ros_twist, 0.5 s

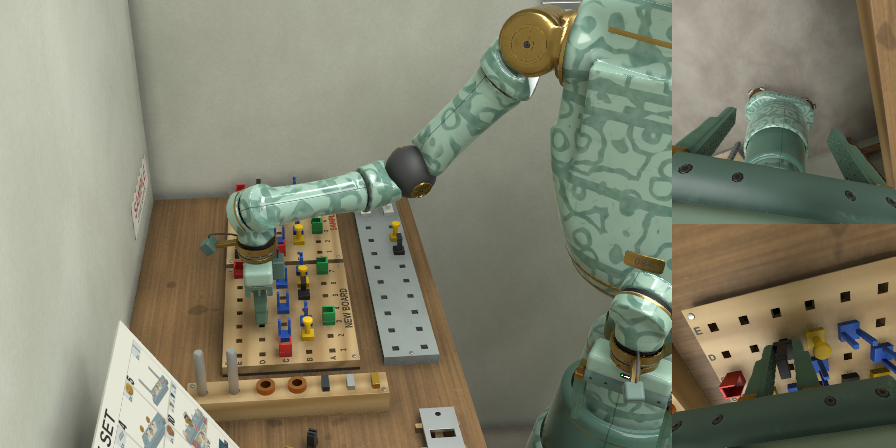R 347 -582 851, 0 1 -100, -81 -59 -1, 21. L 346 42 899, 0 0 -100, 0 -100 0, 110. Base. Camera 1315 165 1774, -73 -45 -52, -52 85 0

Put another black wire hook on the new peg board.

right_twist: {linear: {x: 0.001, y: 0.001, z: -0.018}, angular: {x: -0.01, y: 0.00, z: 0.00}}
right_gripper: {position: 0.000}
left_twist: {linear: {x: 0.000, y: 0.000, z: 0.000}, angular: {x: 0.00, y: 0.00, z: 0.00}}
left_gripper: {position: 0.110}
cmd_vel: {linear: {x: 0.000, y: 0.000}, angular: {z: 0.000}}
